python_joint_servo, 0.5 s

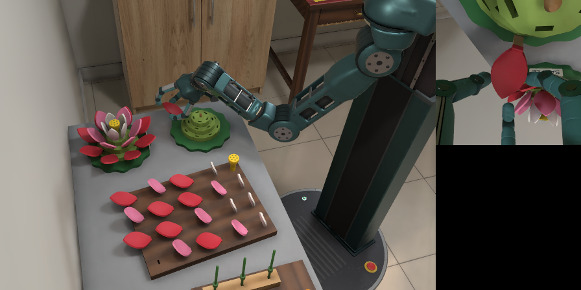R joints 46 26 101 -35 -96 -78, 425 -433 94, 50 -42 -76, 79 58 20, 51, tips 0 -34 153, 30 17 152, -29 16 152. Torso joints 569. Base. Camera 913 504 1057, -40 -55 -74, -83 56 3
arm.servo_j([0.804, 0.459, 1.763, -0.610, -1.680, -1.358])
arm.gripper.move(0.051)
arm.move_thumb(0.000, -0.034, 0.153)
arm.move_index(0.030, 0.017, 0.152)
arm.move_middle(-0.029, 0.016, 0.152)
torso.move(0.569)
base.move(0.000, 0.000, 0.000)

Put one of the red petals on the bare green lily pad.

arm.servo_j([0.798, 0.456, 1.740, -0.624, -1.670, -1.342])
arm.gripper.move(0.049)
arm.move_thumb(0.000, -0.033, 0.152)
arm.move_index(0.027, 0.016, 0.152)
arm.move_middle(-0.029, 0.016, 0.153)
base.move(0.000, 0.000, -0.001)
